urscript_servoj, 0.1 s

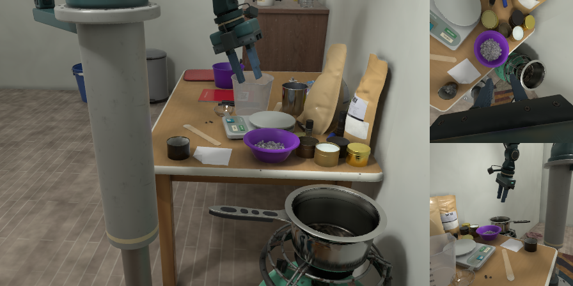R joints -13 54 135 21 -15 -3, 333 -24 738, 19 -31 -93, 31 -88 36, 36. Camera -326 -654 986, 60 68 -43, 75 -66 0
servoj([-0.2257, 0.9474, 2.3555, 0.3688, -0.2636, -0.0490])
rq_move(172)

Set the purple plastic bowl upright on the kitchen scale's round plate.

servoj([-0.4166, 1.1100, 2.3173, 0.5033, -0.3340, 0.1099])
